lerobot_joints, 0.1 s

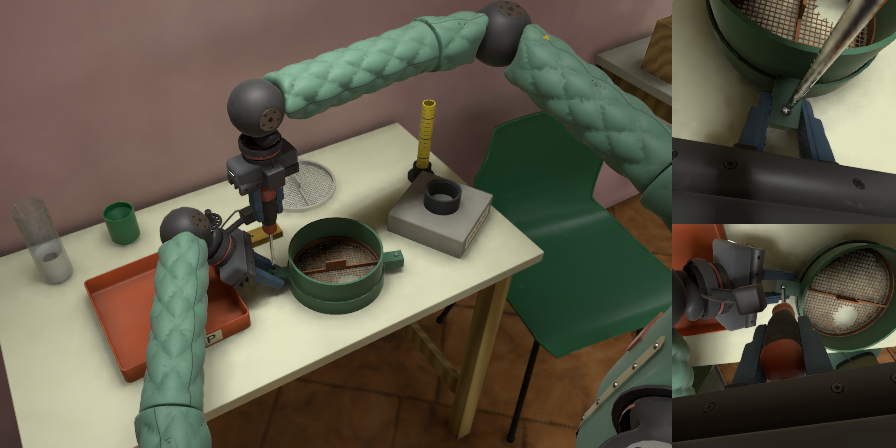R joints 105 20 -94 93 104 -91 91, 774 69 202, -1 0 -100, -32 -95 0, 28. L joints 71 35 -70 88 118 -91 -81, 774 68 28, -48 -51 -71, -73 69 0, 26. Torso joints 517. Camera 190 665 940, 43 -59 -68, -81 -59 -1
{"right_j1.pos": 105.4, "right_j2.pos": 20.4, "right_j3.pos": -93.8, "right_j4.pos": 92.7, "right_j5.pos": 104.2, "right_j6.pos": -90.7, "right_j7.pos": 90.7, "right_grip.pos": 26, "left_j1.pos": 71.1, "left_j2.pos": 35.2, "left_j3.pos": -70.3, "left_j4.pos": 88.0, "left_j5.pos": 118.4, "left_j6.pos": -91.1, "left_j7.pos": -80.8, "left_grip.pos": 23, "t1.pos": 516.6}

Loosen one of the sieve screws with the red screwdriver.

{"right_j1.pos": 106.9, "right_j2.pos": 20.4, "right_j3.pos": -95.9, "right_j4.pos": 93.0, "right_j5.pos": 105.2, "right_j6.pos": -88.7, "right_j7.pos": 117.4, "right_grip.pos": 0, "left_j1.pos": 71.1, "left_j2.pos": 35.2, "left_j3.pos": -70.3, "left_j4.pos": 88.1, "left_j5.pos": 118.3, "left_j6.pos": -91.0, "left_j7.pos": -80.7, "left_grip.pos": 0, "t1.pos": 517.3}
